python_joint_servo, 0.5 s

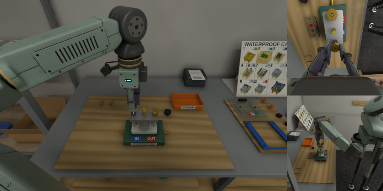R joints -74 116 64 116 54 100 -137, 586 37 1043, 0 0 -100, -100 9 0, 22. Torso joints 617. Base. Head 0 39. Camera 242 0 1357, 78 0 -63, 0 -100 0
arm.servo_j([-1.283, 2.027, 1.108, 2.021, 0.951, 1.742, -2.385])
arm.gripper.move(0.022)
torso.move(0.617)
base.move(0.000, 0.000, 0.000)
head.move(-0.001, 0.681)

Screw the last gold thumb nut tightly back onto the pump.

arm.servo_j([-1.288, 2.006, 1.142, 2.060, 0.980, 1.708, -2.392])
arm.gripper.move(0.012)
